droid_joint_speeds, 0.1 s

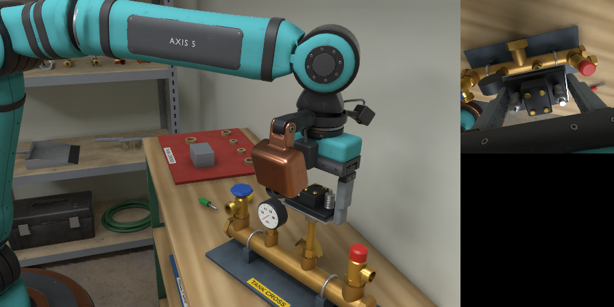R joints 23 17 78 0 84 120, 768 -305 182, 0 0 -100, 60 -80 0, 84. Camera 581 -829 494, 10 92 -39, 99 -11 0

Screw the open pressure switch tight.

[0.01, -0.01, 0.01, 0.00, 0.00, 0.02, 0.00]
